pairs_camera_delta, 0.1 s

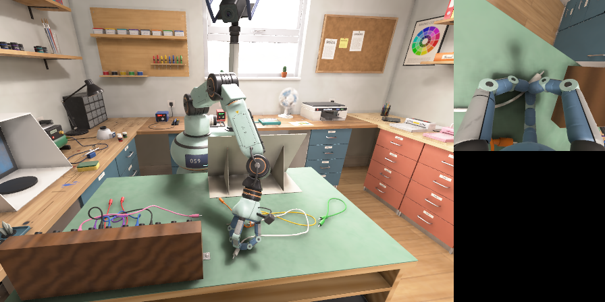R 35 292 612, -27 95 -15, -96 -28 -8, 1, tips 0 -9 133, 5 3 130, -8 7 134. Base. Camera 1339, 1 -93 -38

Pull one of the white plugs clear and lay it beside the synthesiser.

position x=+0 y=+3 z=+1 rotation rx=+0.0 ry=-0.1 rz=+0.0 grip=-1 thumb thumb_x=+0 thumb_y=+5 thumb_z=-3 index index_x=-2 index_y=-1 index_z=-1 middle middle_x=+6 middle_y=-5 middle_z=-5 | base forward=+0 left=+0 turn_left=+0.0
